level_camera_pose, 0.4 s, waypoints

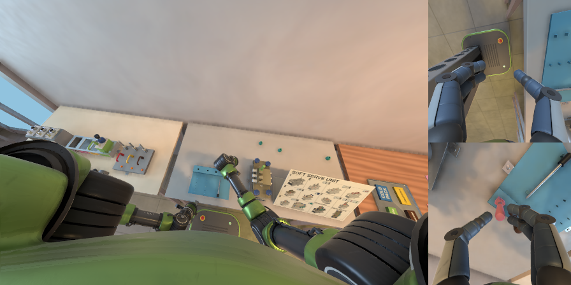R 104 922 331, 0 100 0, -81 0 -58, 26, tips 0 -22 145, 12 21 146, -12 21 147. L -125 944 71, 0 100 0, 41 0 91, 48, tips 0 34 146, 12 -32 147, -12 -32 146. Base. Camera 1022, 0 86 51, 100 0 0
R526730333500600500419500442026t500500500i500500500m500500500 L469736268500600500541500591048t500500500i500500500m500500500 B500500500

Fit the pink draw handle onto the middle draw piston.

R526731333500600500419500442017t500504500i500496500m500495500 L469736268500600500541500591049i500499500
